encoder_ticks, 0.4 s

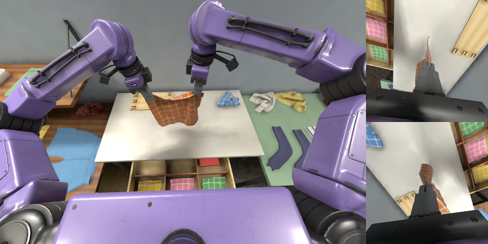R joints 119 30 83 97 -26 -115 29, 464 -70 415, 0 0 -100, -97 25 0, 3. L joints 93 45 109 108 -36 -121 23, 459 119 393, 2 -20 -98, 99 10 0, 2. Torso joints 790. Base. Camera 119 -2 749, 53 -2 -85, -3 -100 0
3397,2386,2987,3150,1749,735,2381,3,3103,2564,3288,3279,1642,668,2310,2,790,0,0,2048

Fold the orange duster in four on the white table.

3328,2378,3024,3147,1691,732,2229,5,3173,2543,3209,3255,1716,533,2329,0,791,0,0,2048
